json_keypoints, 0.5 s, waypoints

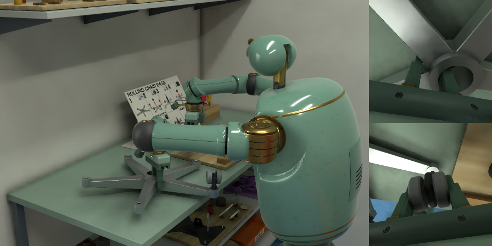R 521 -166 125, -1 8 -100, 25 -96 -8, 48. L 541 87 37, 2 7 -100, 84 -54 -2, 25. Base. Camera -261 1361 750, 45 -84 -31, -88 -47 -2
{"right": {"points": [522.3, -175.6, 244.3, 512.5, -133.0, 127.6, 529.3, -198.2, 121.9]}, "left": {"points": [538.2, 79.3, 157.0, 559.6, 75.2, 36.8, 521.6, 99.7, 37.8]}, "base": [0.0, 0.0, 0.000]}

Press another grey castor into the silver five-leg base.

{"right": {"points": [518.9, -175.1, 213.3, 510.4, -137.3, 96.2, 524.7, -192.9, 91.4]}, "left": {"points": [536.9, 79.5, 161.5, 548.6, 81.7, 41.6, 531.8, 92.5, 41.9]}}
